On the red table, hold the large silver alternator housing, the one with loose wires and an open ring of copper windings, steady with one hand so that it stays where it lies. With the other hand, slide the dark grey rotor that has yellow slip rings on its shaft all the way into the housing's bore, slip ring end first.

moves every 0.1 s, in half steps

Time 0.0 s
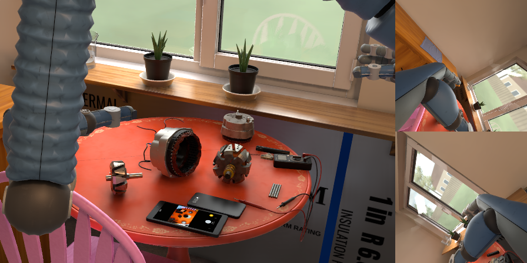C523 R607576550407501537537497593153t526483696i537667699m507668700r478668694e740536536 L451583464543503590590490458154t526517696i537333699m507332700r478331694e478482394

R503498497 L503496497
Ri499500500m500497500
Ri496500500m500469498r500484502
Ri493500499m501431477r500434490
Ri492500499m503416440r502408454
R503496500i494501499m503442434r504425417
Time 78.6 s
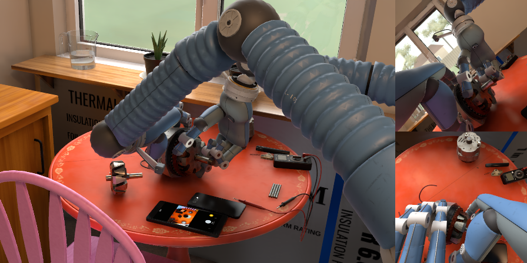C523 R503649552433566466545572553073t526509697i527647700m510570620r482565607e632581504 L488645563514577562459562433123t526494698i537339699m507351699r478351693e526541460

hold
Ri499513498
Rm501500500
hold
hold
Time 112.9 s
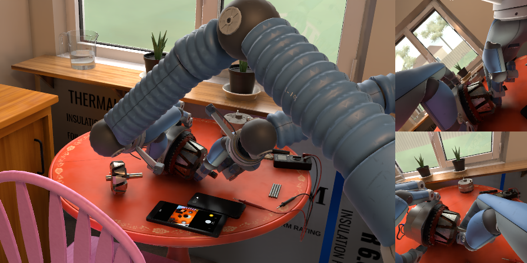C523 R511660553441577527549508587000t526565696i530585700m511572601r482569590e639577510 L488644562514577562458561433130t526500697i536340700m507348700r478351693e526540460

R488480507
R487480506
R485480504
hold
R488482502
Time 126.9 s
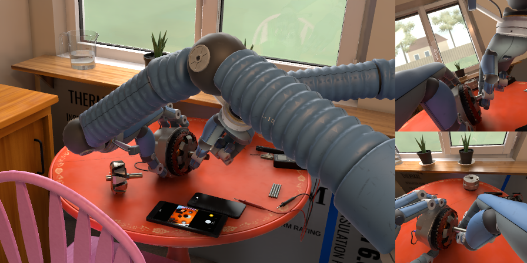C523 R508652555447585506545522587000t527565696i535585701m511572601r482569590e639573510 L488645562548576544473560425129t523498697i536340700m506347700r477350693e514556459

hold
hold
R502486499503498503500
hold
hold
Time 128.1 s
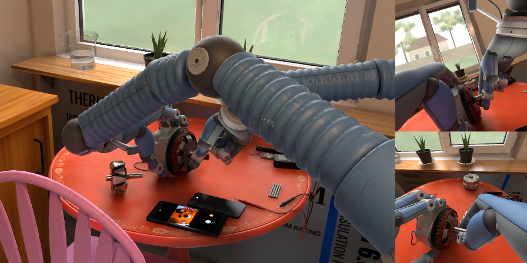C523 R508652555447585505545523586000t526565696i535585701m511572601r482569590e638574509 L488645562549576544474560425128t523498697i536340700m506347700r477350693e514557458

hold
hold
L513496494500504500500
L513496494t503487501r501502500
hold
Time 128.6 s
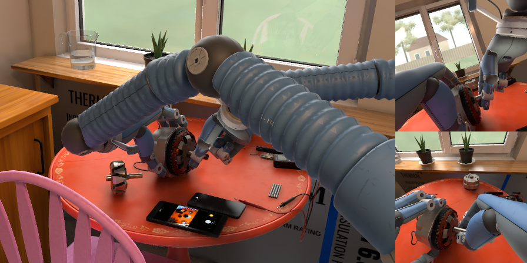C523 R507652555447585505545523586000t526565696i535585701m511572601r482569590e638574509 L488645562549576544474560424128t522498697i535340700m505347700r477349694e514557458

hold
R503494500t502515495i500479492 L509492495t503490501i500504501m502506500
R510494497t500505499i499493498 L506488495t501497500i500501500m501502500r500501500
R518492493t500499500i500501500 L503484495t500501500i500499500m500499500r500499500
R530492489t501498500i501502500 L503480495t500502500i500498500m500498500r500498500
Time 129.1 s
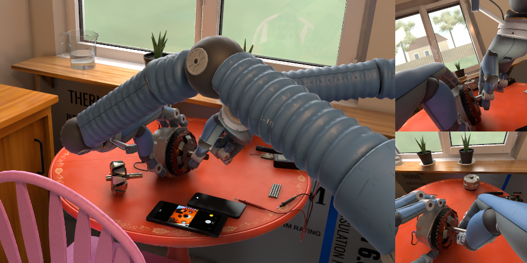C523 R508652555446584506544522587000t526563697i534587701m511572601r482569590e639573510 L488645561549576543473560425131t522499697i535339699m505346699r477348693e514557458

R540490483t501498499i501503500e526504523 L502476493t500503500i500496500m500497500r500496500
R549492478t501497499i501502499 L501474492t500504500i500496499m500496500r500495500
R557488472t500487500i498518500m500498508r500497507 L497466487t503511501i501496499m501489500r501489500
R565480469t500474501i494525499m500497512r500498508 L493452482t504513500m502489500r501490500
R568460466t500471501i494524499m500498512r500498509 L492432473t503512499r501491500
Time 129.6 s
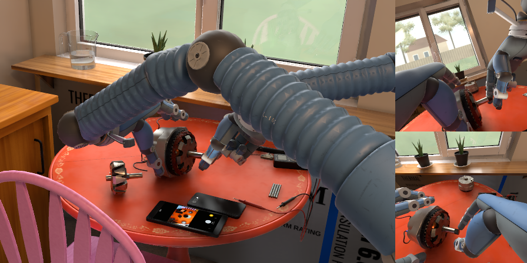C523 R517649551445583507544522587022t526541697i531609701m511569611r482567597e647569516 L487639559549576543473560425154t525513697i536334699m506333700r478335694e514554457

R568438466t500473501i495521499m500500509r500499508e550462527 L492414465i501498499r500495500
R562416471t500476500i497521499m500501506r500498507e543456519 L495398458t501503499
R551400480t500478500i498524499m500501504r500499505e534454511 L497390454t501500500
R537396486t500484500i499518500e522454502 L501390453
R525398490t500492500e512456496 L501398453
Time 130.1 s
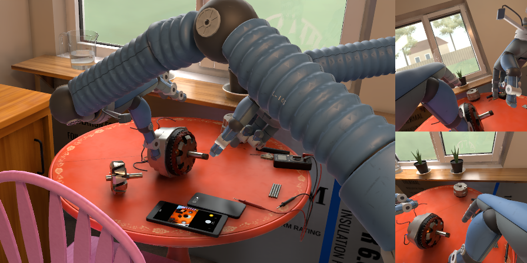C523 R527633547445583507544522587074t526506698i526643700m511570619r482565606e658559521 L485621551549576544473561425154t526518696i537339700m507332700r478332694e516540452

R516414495e504466492 L504416461
R509436495e495478491 L505438468
R506460498m500500501 L507464479
hold
L505490496
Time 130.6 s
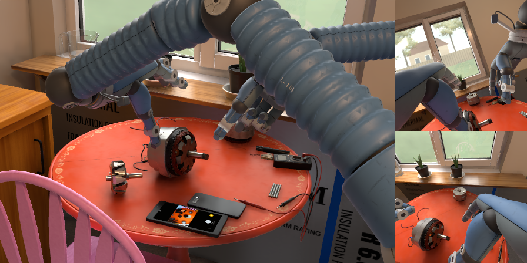C523 R528623546446584506544522587076t526505698i526644700m511570620r482565606e659553520 L486612547549576543473560425154t526518696i537339700m507332700r478332694e518531449

hold
hold
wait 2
L506494498
R502498499
hold
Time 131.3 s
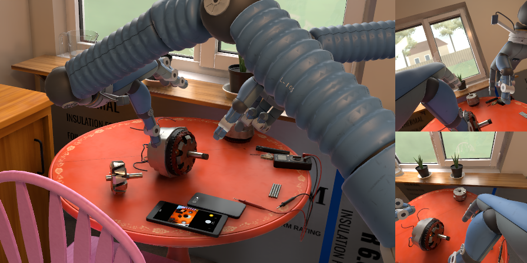C523 R528623546446584506544522587076t526505698i526644700m511570620r482565606e659553520 L486611547549576543472560425154t526518696i537339700m507332700r478332694e518530449

L503494497
hold
R503496497
hold
hold
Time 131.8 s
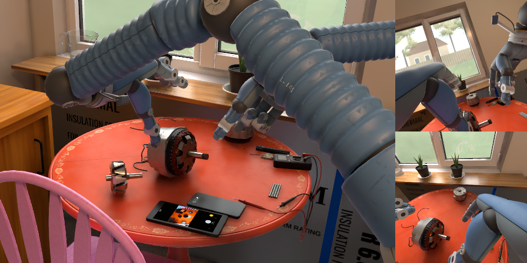C523 R528623546446584506544522587076t526505698i526644700m511570620r482565606e659553520 L486611547549576543472560425154t526518696i537339700m507332700r478332694e518530449

hold
hold
hold
hold
hold
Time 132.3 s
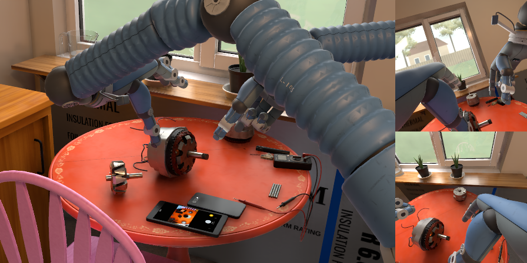C523 R528623546446584506544522587076t526505698i526644700m511570620r482565606e659553520 L486611547549576543472560425154t526518696i537339700m507332700r478332694e518530449

done
